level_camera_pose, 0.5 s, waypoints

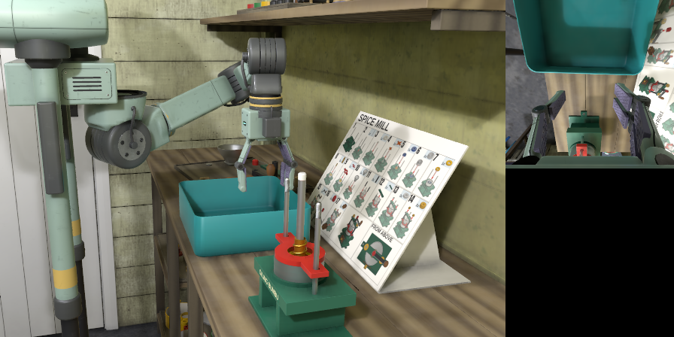R 28 286 980, 1 100 -1, 96 -1 29, 80. Base. Camera 448, 0 25 97, 100 -1 0
R507572495501600499596499529080 B500500500

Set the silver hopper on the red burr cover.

R501575543500600500596500529118
